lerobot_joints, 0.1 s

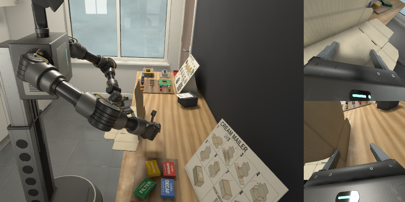R joints 69 34 -107 73 -4 37 -122, 589 -98 74, 7 92 -39, 100 -8 1, 91. L joints 55 35 -108 105 7 -19 -119, 474 26 19, 41 -76 -51, -87 -49 4, 100. Torso joints 793. Base. Camera 448 -1234 746, 12 90 -41, 99 -11 4
{"right_j1.pos": 68.7, "right_j2.pos": 34.1, "right_j3.pos": -107.5, "right_j4.pos": 73.4, "right_j5.pos": -4.0, "right_j6.pos": 36.6, "right_j7.pos": -121.9, "right_grip.pos": 83, "left_j1.pos": 55.4, "left_j2.pos": 35.5, "left_j3.pos": -107.8, "left_j4.pos": 105.3, "left_j5.pos": 7.4, "left_j6.pos": -18.7, "left_j7.pos": -119.0, "left_grip.pos": 91, "t1.pos": 793.5, "forward.pos": 0.0, "left.pos": 0.0, "turn_left.pos": 0.0}

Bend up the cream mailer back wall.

{"right_j1.pos": 69.0, "right_j2.pos": 32.8, "right_j3.pos": -106.8, "right_j4.pos": 69.8, "right_j5.pos": -4.6, "right_j6.pos": 39.5, "right_j7.pos": -120.6, "right_grip.pos": 51, "left_j1.pos": 55.7, "left_j2.pos": 35.1, "left_j3.pos": -108.0, "left_j4.pos": 103.8, "left_j5.pos": 5.1, "left_j6.pos": -17.3, "left_j7.pos": -115.6, "left_grip.pos": 91, "t1.pos": 792.5, "forward.pos": 0.0, "left.pos": 0.0, "turn_left.pos": 0.0}
